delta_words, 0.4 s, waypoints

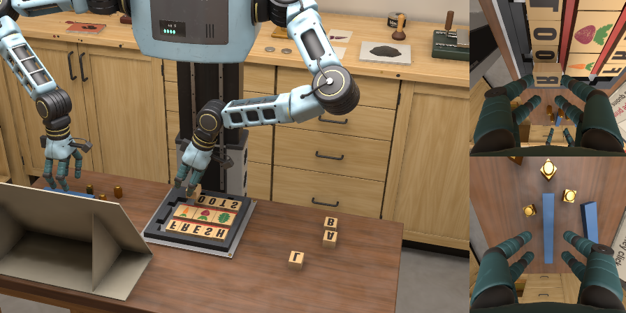R -449 926 1423, 0 100 0, -28 0 -96, 46, tips 19 -31 131, 19 31 131, -19 31 131, -19 -31 131. L -121 914 1384, -32 94 9, -28 0 -96, 36, tips 19 25 131, 19 -27 131, -19 -18 130, -19 19 130. Base. Camera 991, 0 51 86, 100 0 0

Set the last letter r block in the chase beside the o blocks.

R right 0 tipleft 1t500500500i500500500m500500500r500501500 L left 11 down 3 away 9 cw 1 close 15t500493498i500512497m500503499r500496499 B501500500
